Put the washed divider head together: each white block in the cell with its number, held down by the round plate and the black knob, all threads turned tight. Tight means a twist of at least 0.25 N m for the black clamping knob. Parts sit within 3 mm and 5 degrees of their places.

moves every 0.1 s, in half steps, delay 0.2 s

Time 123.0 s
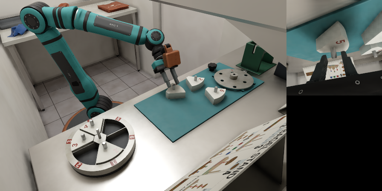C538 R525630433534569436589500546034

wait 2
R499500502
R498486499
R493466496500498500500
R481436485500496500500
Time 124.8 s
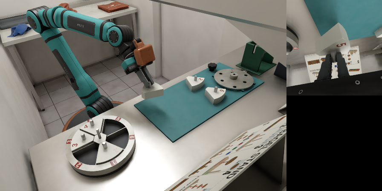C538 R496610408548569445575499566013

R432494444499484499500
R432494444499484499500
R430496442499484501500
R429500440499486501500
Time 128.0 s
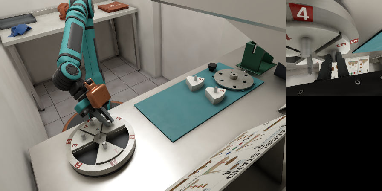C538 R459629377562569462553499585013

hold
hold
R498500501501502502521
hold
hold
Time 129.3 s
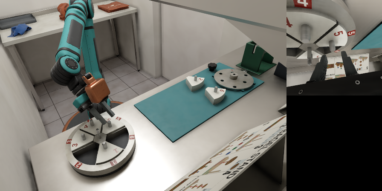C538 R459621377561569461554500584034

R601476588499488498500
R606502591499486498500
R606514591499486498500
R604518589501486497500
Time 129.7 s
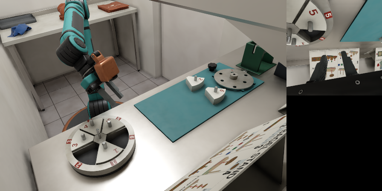C538 R471608386563569464550500587034

R603518588500488496500
R605518588500488496500
R604520590499486498500
R604518590499486498500
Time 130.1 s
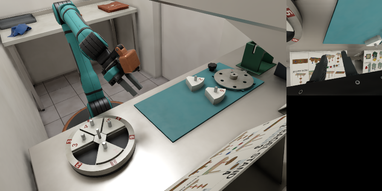C538 R488610401565569468544500590034

R604518589501486497500
R607520589501486497500
R610522591501486497500
R614522596501486497500
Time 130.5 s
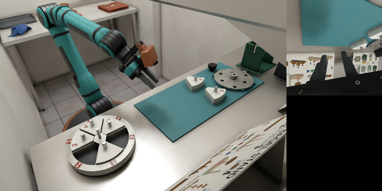C538 R506614415568568472537501593034

R620522603501484496500
R624522608501484496500
R625522607501484497500
R612520596499484498500
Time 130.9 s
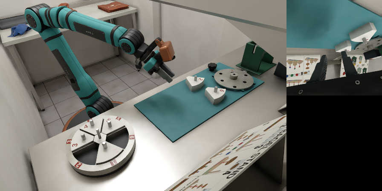C538 R524617431570568477531500595034

R590518577499488498500
R559514555501490498500
R533506533
hold
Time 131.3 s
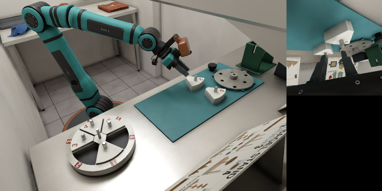C538 R543621446572567483523501597034

hold
hold
hold
R508512498
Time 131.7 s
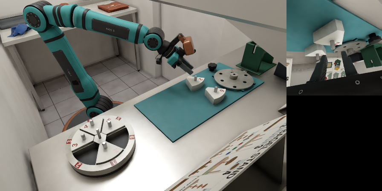C538 R548621450573566485520500598034

R518524496
R525536495
R525540495
R520536496
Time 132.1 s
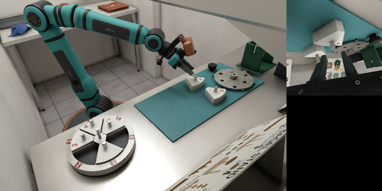C538 R549623450573566485520499598034

R516532497
R510524498
R506516499498500500466
hold
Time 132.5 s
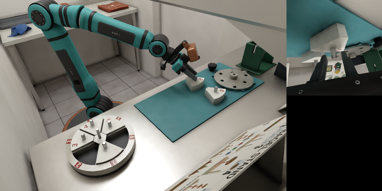C538 R553630449573566485520499598034

hold
R500500500
R500498500
R500484500
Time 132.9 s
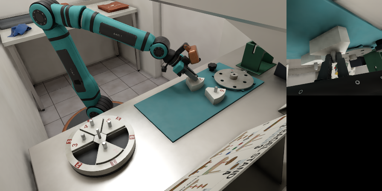C538 R554632449573566485520500598013

R498464498500502500500
R493432495
R483406489500506500500
R465384473500510498500
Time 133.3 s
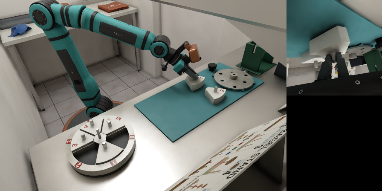C538 R554629448573567484521500598013

R447376452500516498500
R424386432500522498500
R406402415500528500500
R392430402500534500500
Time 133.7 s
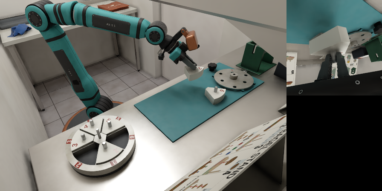C538 R548611443572566480526500596013

R385450395500538500500
R380468390498538501500
R377480389498540501500
R376486388498540501500
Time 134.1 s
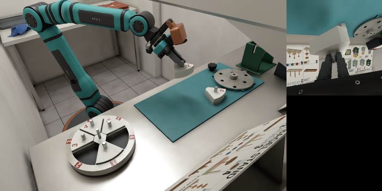C538 R531599427567566468544499590013

R376490388498540501500
R377490388498540501500
R376490388498540501500
R378488389498540501500
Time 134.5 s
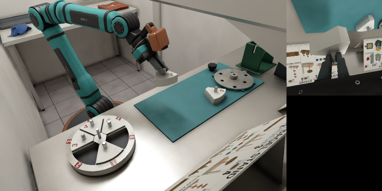C538 R511597408559566454562499578013

R377488387499540501500
R376488387499540501500
R375490388499540502500
R375490387499540502500
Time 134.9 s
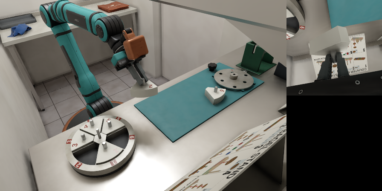C538 R490595390547567442578499563013

R376490387499540502500
R377490387499540502500
R376490387497538501500
R375494388497538501500
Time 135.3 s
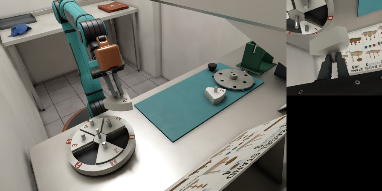C538 R470594371533567433590499544013

R377504391497538501500
R397544411499532502500
R425590435499524502500
R455620463500514502500
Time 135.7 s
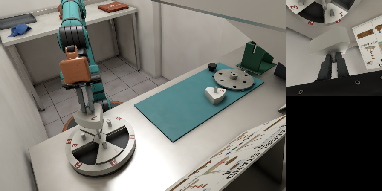C538 R450593353519566428597499524013

R477620483
R490598496500504500500
R496572499
R500540502
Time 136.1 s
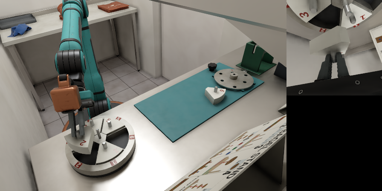C538 R442612346512566426599500516013

hold
hold
hold
R498498502
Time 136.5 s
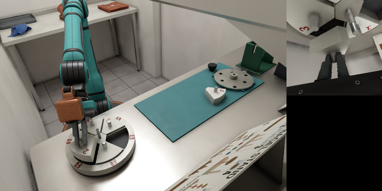C538 R442619346512567426599500516013

hold
R498502502
R499508504
R499512504500498500500
R499514504
R499512504
R499510504
